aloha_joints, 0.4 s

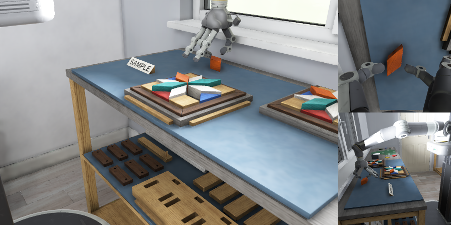R joints -22 84 -60 56 43 82 133, 779 -25 66, 0 0 -100, -100 8 0, 48, tips 0 -37 158, 30 122 159, 0 35 160, -30 124 157. Torso joints 860. Base. Camera -117 -844 375, 57 71 -42, 78 -63 0
[-0.389, 1.461, -1.040, 0.977, 0.755, 1.430, 2.327, 0.32, 0.000, -0.037, 0.158, 0.030, 0.122, 0.159, 0.000, 0.035, 0.160, -0.030, 0.124, 0.157, 0.860, 0.000, 0.000, 0.000]

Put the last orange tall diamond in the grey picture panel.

[-0.385, 1.485, -1.035, 0.965, 0.776, 1.409, 2.336, 0.32, 0.000, -0.038, 0.158, 0.030, 0.126, 0.156, 0.000, 0.035, 0.160, -0.030, 0.125, 0.157, 0.859, 0.000, 0.000, 0.000]
